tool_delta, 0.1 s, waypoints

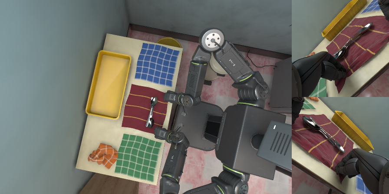R 130 983 60, 0 100 0, -96 0 26, 0, tips 11 38 105, 19 40 105, 4 40 105, -10 38 102, -24 40 92. L 79 982 -118, 0 100 -1, 96 0 -26, 0, tips 13 -34 105, 19 -43 106, 4 -40 106, -10 -38 102, -23 -40 92. Base. Camera 995, 0 100 8, 100 0 0

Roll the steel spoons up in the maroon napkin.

R500500493t504524489i498487494m500495497r500500500l500500500 L500501494500501500501t502474488i497515493m501508496r500500500l499499500 B500500500
